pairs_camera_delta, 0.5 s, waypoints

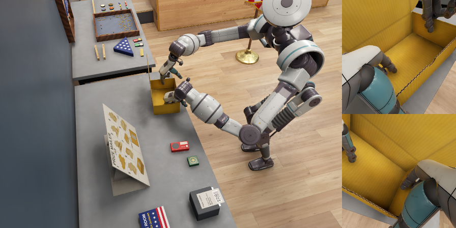R -3 -235 1906, 29 57 77, -95 29 14, 78, tips 21 -14 152, 22 115 156, 9 54 92. L 26 -64 1814, 26 46 85, 94 8 -33, 82, tips 22 14 152, 22 -123 155, 9 -55 93. Base. Camera 1303, -2 -69 -72

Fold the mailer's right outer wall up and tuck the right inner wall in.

R: position x=-3 y=+2 z=+1 rotation rx=+0.2 ry=+0.3 rz=+0.4 grip=+3 thumb thumb_x=+0 thumb_y=+0 thumb_z=+0 index index_x=-1 index_y=+9 index_z=-2 middle middle_x=+0 middle_y=+0 middle_z=+0 | L: position x=+3 y=+18 z=+11 rotation rx=-2.0 ry=+2.8 rz=-4.4 grip=-12 thumb thumb_x=+0 thumb_y=+1 thumb_z=+0 index index_x=-8 index_y=+12 index_z=+1 middle middle_x=+0 middle_y=+0 middle_z=+0 | base forward=+0 left=+0 turn_left=+0.0
